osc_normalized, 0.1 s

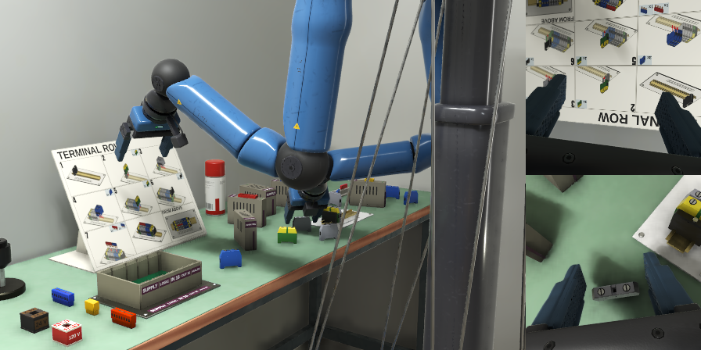R 384 -194 38, 52 -48 -71, -67 -74 0, 62. L 531 216 248, 63 -23 -74, 34 94 0, 94. Base. Camera -564 1248 490, 59 -79 -20, -80 -60 0

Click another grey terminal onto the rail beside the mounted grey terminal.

[0.001, -0.001, -0.012, 0.000, 0.000, 0.000, -0.32, 0.000, 0.000, 0.000, 0.000, 0.000, 0.000, -1.00, 0.000, 0.000, 0.000]
